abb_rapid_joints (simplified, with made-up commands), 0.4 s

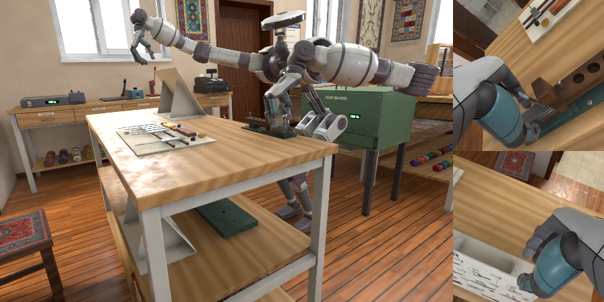R joints 141 40 -74 51 -86 108 -164, 853 -383 1149, -51 19 -84, 86 11 -50, 30, tips 21 33 153, 30 83 154, 6 83 154. L joints 2 75 43 127 57 -78 31, 575 549 865, -3 18 -98, -99 -13 1, 17, tips 22 -32 153, 23 -84 155, 9 -55 86. Torso joints 279. Camera 1108 1272 1034, -39 -88 -29, -91 42 -4
T_ROB_R: MoveAbsJ [140.8,40.3,-73.9,50.8,-85.8,108.1,-163.9], v10, fine, tool0;
T_ROB_R: g_MoveTo 29.6;
T_ROB_R: Set_thumb [21.4,32.9,153.0];
T_ROB_R: Set_index [30.1,82.6,154.3];
T_ROB_R: Set_middle [6.3,83.2,154.4];
T_ROB_L: MoveAbsJ [2.0,75.1,42.8,127.1,56.7,-77.7,30.8], v10, fine, tool0;
T_ROB_L: g_MoveTo 17.0;
T_ROB_L: Set_thumb [21.5,-32.2,152.8];
T_ROB_L: Set_index [22.6,-83.9,154.8];
T_ROB_L: Set_middle [8.9,-55.4,86.0];
Set_torso [279.1];

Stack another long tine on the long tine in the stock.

T_ROB_R: g_MoveTo 29.4;
T_ROB_R: Set_thumb [21.4,32.7,153.0];
T_ROB_R: Set_index [30.0,82.7,154.3];
T_ROB_R: Set_middle [6.3,83.3,154.3];
T_ROB_L: MoveAbsJ [2.1,75.2,42.9,127.1,56.9,-77.9,30.7], v10, fine, tool0;
T_ROB_L: g_MoveTo 17.3;
T_ROB_L: Set_thumb [21.5,-31.2,153.8];
T_ROB_L: Set_index [22.7,-83.3,154.9];
T_ROB_L: Set_middle [8.9,-54.6,92.7];
